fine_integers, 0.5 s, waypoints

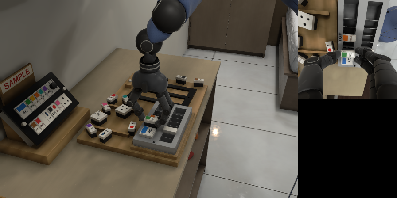R 736 73 106, -1 1 -100, -99 16 1, 39, tips 0 -30 176, 15 32 178, -15 31 178. Base. Camera 587 877 697, 16 -83 -54, -98 -18 -1
73634,7294,10561,20381,-23870,-172,3870,0,-3007,17604,1517,3152,17767,-1517,3076,17762,0,0,0

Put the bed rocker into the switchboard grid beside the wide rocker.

73542,7252,8658,20388,-23877,-183,2389,0,-1784,17262,1517,2259,17566,-1517,2093,17527,2,2,4
